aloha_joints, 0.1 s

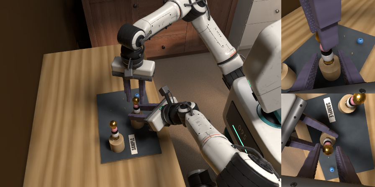R joints 147 34 -127 89 -46 93 154, 440 -216 158, 0 0 -100, 92 -40 0, 35. L joints 131 -3 -112 107 57 -37 95, 440 -217 81, 56 -61 -57, -74 -68 0, 46. Torso joints 204. Base. Camera 490 365 807, -8 -68 -73, -99 16 -4
[2.288, -0.049, -1.953, 1.874, 1.001, -0.652, 1.655, 0.36, 2.571, 0.594, -2.215, 1.559, -0.803, 1.628, 2.694, 0.27, 0.204, 0.000, 0.000, 0.000]

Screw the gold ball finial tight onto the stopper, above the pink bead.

[2.342, -0.004, -1.939, 1.942, 1.029, -0.657, 1.663, 0.36, 2.585, 0.571, -2.198, 1.495, -0.784, 1.684, 2.675, 0.27, 0.204, 0.000, 0.000, 0.000]
